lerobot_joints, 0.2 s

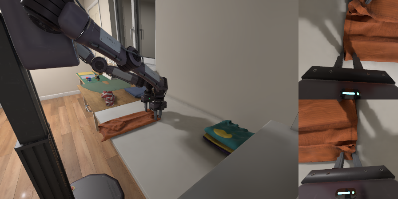R joints 54 -9 -37 5 -42 -50 -27, 561 -71 814, -5 0 -100, 100 0 -5, 25. L joints 39 -11 -11 27 1 -70 -75, 572 73 815, -5 0 -100, -100 0 5, 27. Torso joints 900. Base. Camera 56 -732 1305, 51 77 -39, 83 -55 -1
{"right_j1.pos": 53.5, "right_j2.pos": -8.8, "right_j3.pos": -36.8, "right_j4.pos": 4.9, "right_j5.pos": -41.7, "right_j6.pos": -49.9, "right_j7.pos": -27.3, "right_grip.pos": 23, "left_j1.pos": 38.8, "left_j2.pos": -11.1, "left_j3.pos": -11.4, "left_j4.pos": 26.9, "left_j5.pos": 1.4, "left_j6.pos": -69.7, "left_j7.pos": -75.3, "left_grip.pos": 25, "t1.pos": 900.3, "forward.pos": 0.0, "left.pos": 0.0, "turn_left.pos": 0.0}

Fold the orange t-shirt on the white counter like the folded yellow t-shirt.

{"right_j1.pos": 53.3, "right_j2.pos": -8.7, "right_j3.pos": -36.7, "right_j4.pos": 4.9, "right_j5.pos": -41.6, "right_j6.pos": -49.8, "right_j7.pos": -27.5, "right_grip.pos": 20, "left_j1.pos": 38.5, "left_j2.pos": -11.0, "left_j3.pos": -11.4, "left_j4.pos": 26.8, "left_j5.pos": 1.3, "left_j6.pos": -69.4, "left_j7.pos": -75.3, "left_grip.pos": 22, "t1.pos": 899.7, "forward.pos": 0.0, "left.pos": 0.0, "turn_left.pos": 0.0}
